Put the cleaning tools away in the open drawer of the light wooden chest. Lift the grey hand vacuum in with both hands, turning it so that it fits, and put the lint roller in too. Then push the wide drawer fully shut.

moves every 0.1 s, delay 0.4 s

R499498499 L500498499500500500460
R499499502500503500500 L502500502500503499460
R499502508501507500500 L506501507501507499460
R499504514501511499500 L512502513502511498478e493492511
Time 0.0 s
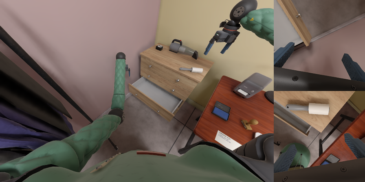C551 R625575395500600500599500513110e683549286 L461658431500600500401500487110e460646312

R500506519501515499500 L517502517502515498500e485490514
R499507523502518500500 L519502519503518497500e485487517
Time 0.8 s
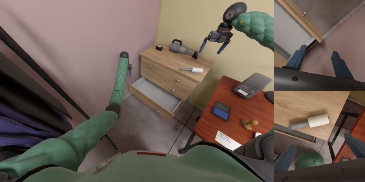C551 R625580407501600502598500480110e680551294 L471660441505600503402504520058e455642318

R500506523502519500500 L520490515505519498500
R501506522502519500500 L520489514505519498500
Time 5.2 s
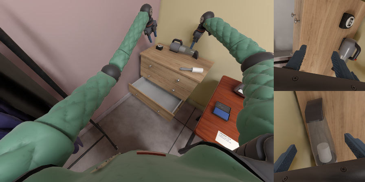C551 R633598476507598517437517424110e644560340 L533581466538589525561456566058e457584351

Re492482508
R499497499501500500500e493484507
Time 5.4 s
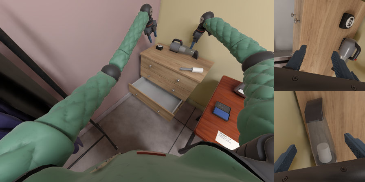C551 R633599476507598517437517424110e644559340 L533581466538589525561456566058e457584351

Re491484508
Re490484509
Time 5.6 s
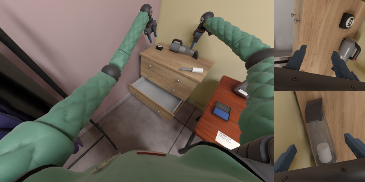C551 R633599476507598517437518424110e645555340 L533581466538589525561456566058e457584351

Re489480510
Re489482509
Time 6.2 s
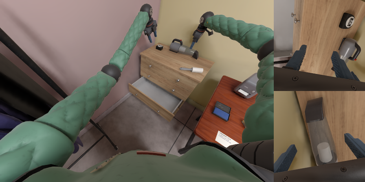C551 R633599476507598518437518424110e646542339 L533581466538589525561456566058e457584351

hold
hold
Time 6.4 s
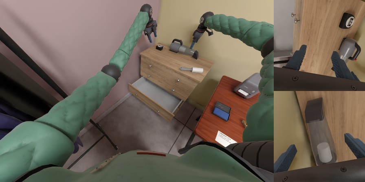C551 R633599476507598518437518424110e646538339 L533581466538589525561456566058e457584351

hold
R498509501498500498500
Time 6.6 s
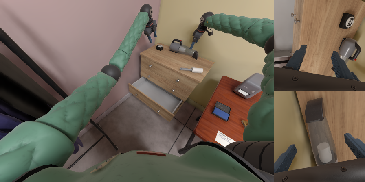C551 R633598476507598518437518424110e645533339 L533581466538589525561456566058e457584351

R497519504497501497500
R497527506496501496500
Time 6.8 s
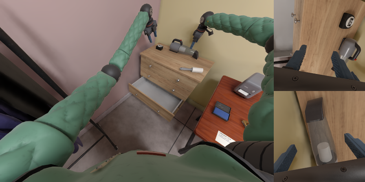C551 R633598476507598518437518424110e645532339 L533581466538589525561456566058e457584351

R500527506497501497500 L499499499
R501525504
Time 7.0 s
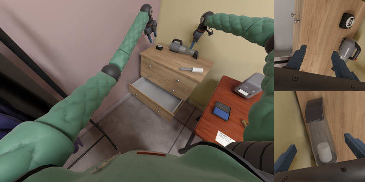C551 R633598476507598518437518424110e645533339 L533581466538589525561456566058e457584351

R502521502
R501518500
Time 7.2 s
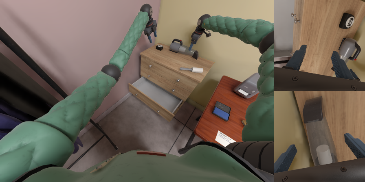C551 R633604477510598515437517424110e642534342 L533581466538589525561456566058e457584351

R501514500
R501511500 L499498499
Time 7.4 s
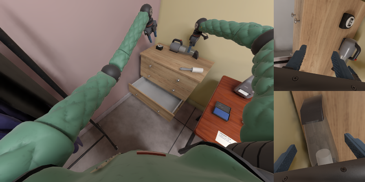C551 R633611479512599512437517424110e639537345 L533581466538589525561456566058e457584350

R501507500
R500502499
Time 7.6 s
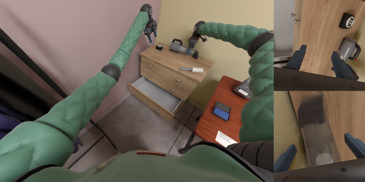C551 R633615479511599512437517424110e638539346 L533581466538589525561456566058e457584351

hold
hold
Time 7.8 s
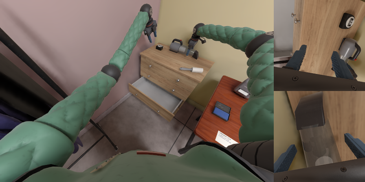C551 R634619480511599513437517424110e637541346 L533581466538589525561456566058e457584351

hold
R499498499500500499460
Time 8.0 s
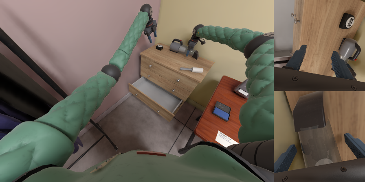C551 R634620480511599513437517424110e636542347 L533581466538589525561456566058e457584351

R499498499500500499460
R499497499500500500460
R500497498500500500474
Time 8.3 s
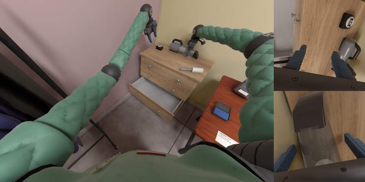C551 R634621480511599513437517424110e637543347 L533581466538589525561456566058e457584351

hold
hold
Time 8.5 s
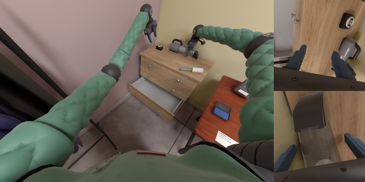C551 R634621480512598513437517424109e636543347 L533581466538589525561456566058e457584351

hold
hold
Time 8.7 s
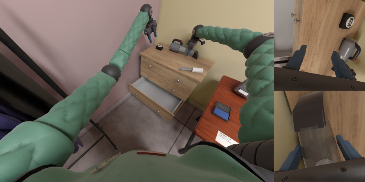C551 R634621480512598513437517424070e636543347 L533581466538589525561456566058e457584351

R489498493
R479498486e498499501
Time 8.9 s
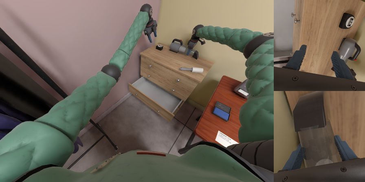C551 R634621480512598513437517424067e636543347 L533581466538589525561456566058e457584351

R469497480500500500500
R462497476500500501500
R457497473 L499498498
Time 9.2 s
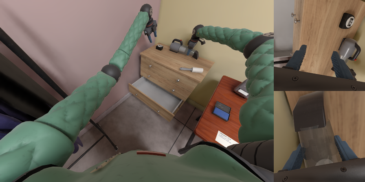C551 R634621480512598513437517424067e636543347 L533581466538589525561456566058e457584351

R456498472
R454498471
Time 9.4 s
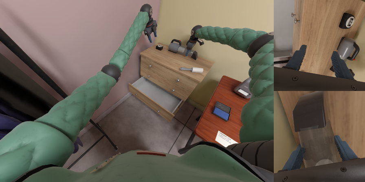C551 R629621476513598513437518425067e638541345 L533581466538589525561456566058e457584350

R454497471499500501500
R455497471
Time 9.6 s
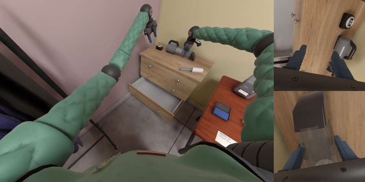C551 R621621472513598513437518425067e642539343 L533581466538589525561456566058e457584351

R455497472500500500500e495498504
R456498472e494498505
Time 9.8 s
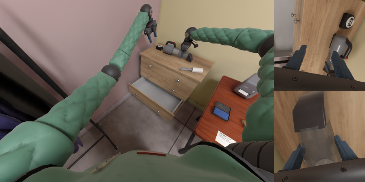C551 R611621466512598514437518425067e644538340 L533581466538589525561456566058e457584351

R457497473e493500506
R461497475500501501500e492502508
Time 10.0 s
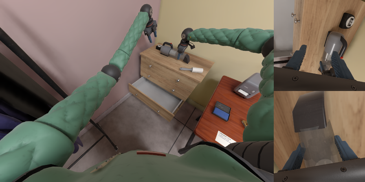C551 R602621460512598513436518425067e646537339 L533581466538589525561456566058e457584351

R467498479e492501507
R472498482
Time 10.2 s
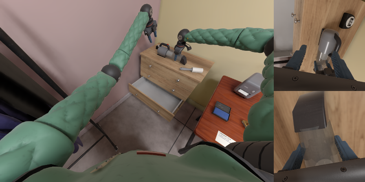C551 R593621454512598513436518425067e646535338 L533581466538589525561456566058e457584351

R479498487
R488497492
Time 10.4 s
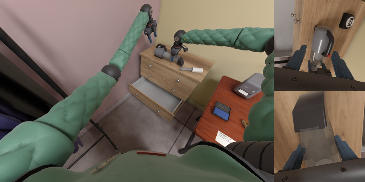C551 R584620449512598513436518425067e646534338 L533581466538589525561456566058e457584351

hold
hold
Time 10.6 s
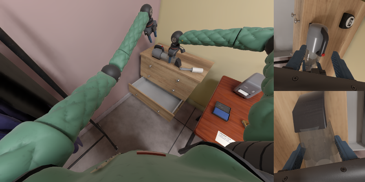C551 R578620445512598513435518426067e646533339 L533581466538589525561456566058e457584351

hold
hold
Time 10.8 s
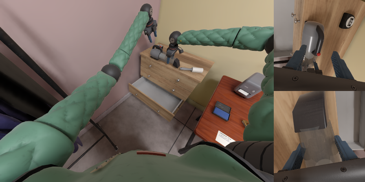C551 R574620442512598513435518426067e645533339 L533581466538589525561456566058e457584351

L505508499499500499500
L511518500498500498500
L514525501497500497500
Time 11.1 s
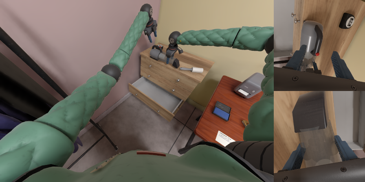C551 R574620442512598513436518426067e645533339 L533581466538589525561456566058e457584351

L513523502498500497500
L511523502
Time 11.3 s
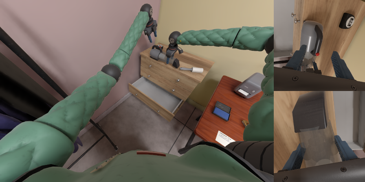C551 R574620442512598513436518426067e645533339 L533581466538589525561456566058e458584351

L510520503
L508517503
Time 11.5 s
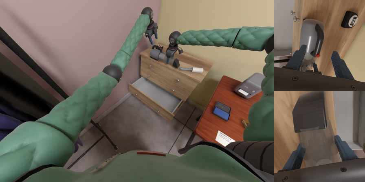C551 R574620442512598513436518426067e645533339 L536586467540589523560456567058e459585350

L507513502
L504510501
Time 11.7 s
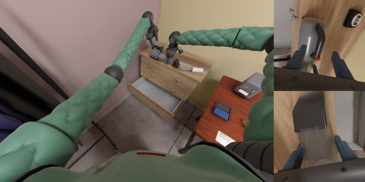C551 R574620442512598513436518426067e645533339 L539592468541588522559456568058e461586350

L502506500
L501502499
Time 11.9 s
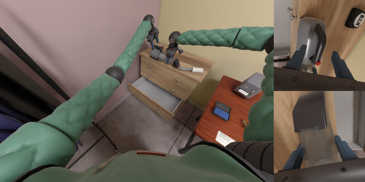C551 R574620442512598513436518426067e645533339 L541596469541588522559456568058e463586349

hold
hold
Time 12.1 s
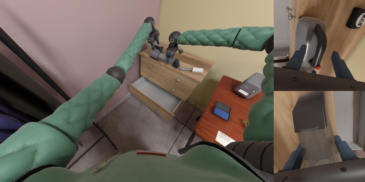C551 R574620442512598513436518426067e645533339 L543599469541588522559456568058e464586349

hold
L499498499500500500460
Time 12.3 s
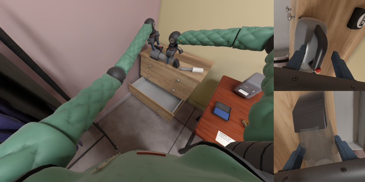C551 R574620442512598513436518426067e645533339 L543601470541588522559456568058e465587349

L499498499500500500460
L499498498500500500460
L499498498500500500467
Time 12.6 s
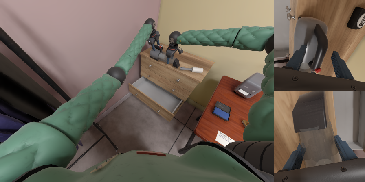C551 R574620442512598513436518426067e645533339 L543601470541588522559456568058e465587349

hold
hold
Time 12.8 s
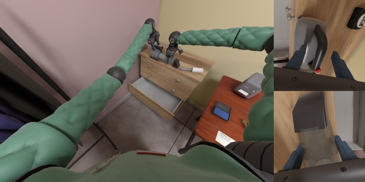C551 R574620442512598513436518426067e645533339 L543601470541588522559456568054e465586349

hold
hold
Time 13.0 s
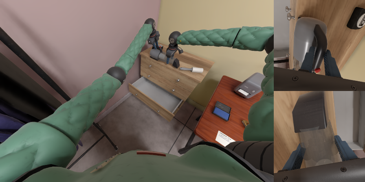C551 R574620442512598514436518426067e645533339 L543601470541589522559456568020e465586349

hold
hold
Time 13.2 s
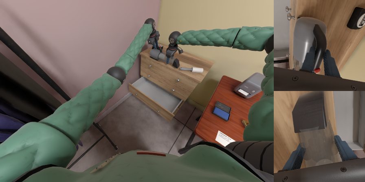C551 R574620442512598513436518425067e645533339 L543601470541589522559456568020e465586349

R499486496 L499486495
R499474490500501500500 L499475490500501500500e494485504
R498469475500502500500 L501469475501502500500e489497504
R497472459500503500500 L500473461500503499500e485514498
R498484447500504500500 L502484450500504499500e478524496
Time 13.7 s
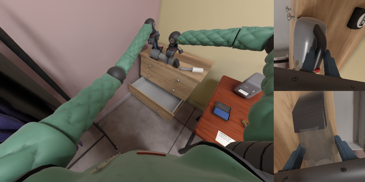C551 R574620442512598513436518426067e645533339 L543601470541589522559456568020e465586349

R498494443500504501500 L503495447500504499500e478529493
R498506443499504501500 L503508446500504500500
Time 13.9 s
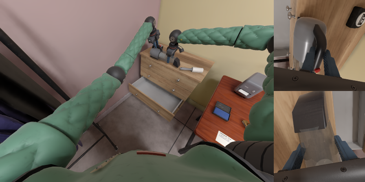C551 R574616440512598513436518426067e646531337 L543597468541589521559456568020e463585349

R498514446499503500500 L503516450500505500500
R497527452499503500500 L503529456500505499500
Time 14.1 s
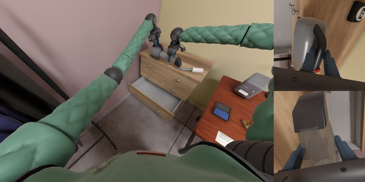C551 R574611432513598513434518427067e651529333 L544592461541589521560456567020e459590348

R496537461499503501500e507516494 L502540464500504499500
R496546472499502501500e500517502 L501548475500504500500
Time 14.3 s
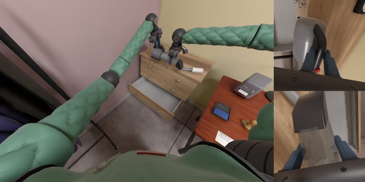C551 R574610421513598514432519429067e656529328 L544591450542589520562456565020e453596348

R496552480e496519507 L501553482
R497554487500501500500e493522511 L501556488501503500500
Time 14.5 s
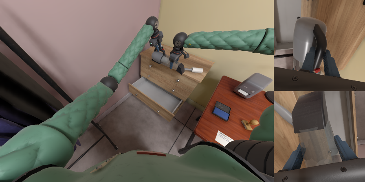C551 R574614410513598513430519431066e661531323 L545594440542589519564456564020e450605344

R497553492500501500500e490523514 L501555493
R497554495e488524516 L500556495500502499500
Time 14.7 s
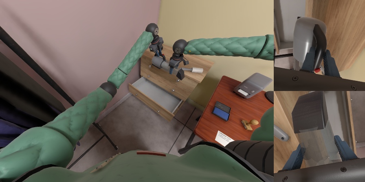C551 R573621402514598512428519433066e663534321 L545602433543589517565456562020e447613340

R497553498500500501500e487522517 L500555498500502500500
R496553500e484523519 L500554501500502500500e503508493
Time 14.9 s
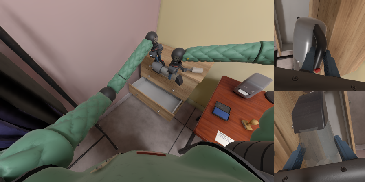C551 R573633398514598512427518434066e663538322 L546613429543589517566457561020e446621336

R497554501501500500500e482526519 L500556502500502499500e504513488
R497554503501500500500e480527520 L499556503500502499500e507514488
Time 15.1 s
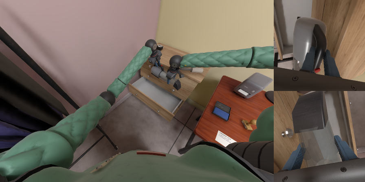C551 R573645396514598511426518435066e661542324 L546625428543589516567456560020e444626332

R497554504501500500500e479529520 L500556504e510512490
R497552506e478529519 L500554506500502500500e511506494
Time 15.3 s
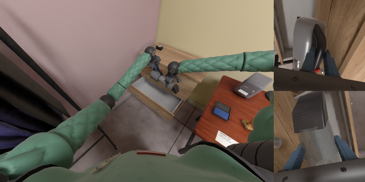C551 R572657396514598511425518436066e659546327 L546637427543589516568456559020e444631329

R497553507501500500500e476531519 L500555506
R497552509e474532519 L498554508
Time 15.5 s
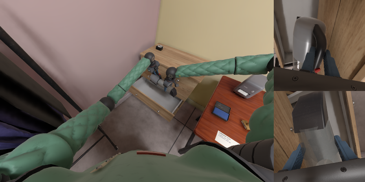C551 R572669396514598511425517437066e656551330 L546650428544589515568456558020e443634326

R494551511e471534519 L496553510
R486541519501498500500e465531523 L485543518500499500500
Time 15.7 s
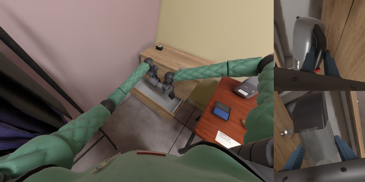C551 R572681397514598511424517437066e652556333 L546661429544588515569456558020e444637324

R477531528501497500500 L475532525500498500500
R472524532501496499500 L469525528500497500500
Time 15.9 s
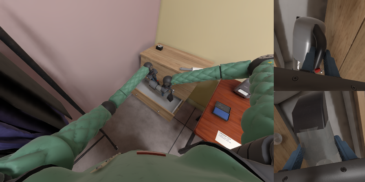C551 R571693398514599510424517437066e648562337 L546673431544588515569456557020e446639322

R474522530501496499500 L471523525500497500500
R477521526501496500500 L474522522500497500500
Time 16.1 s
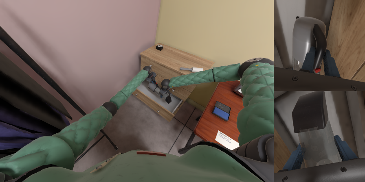C551 R570705401514599510424517437066e643568340 L545685433545588515569456557020e448639321

R481522521 L479522517500498500500
R485522516501498500500 L484522512500498501500
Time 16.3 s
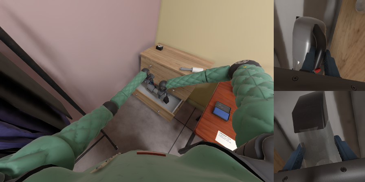C551 R566712406513599510425517436066e635573345 L540693438544588515568456558020e448638322

R490521511e472522508 L489521508
R494517507501499500500e478518505 L493517504
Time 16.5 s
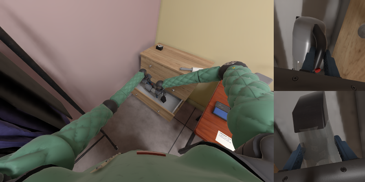C551 R561718412514598511427517434066e628578349 L534698444544588517567455560020e448636324

R496514504e482518503 L495514501
R498511502e486517501 L497510499
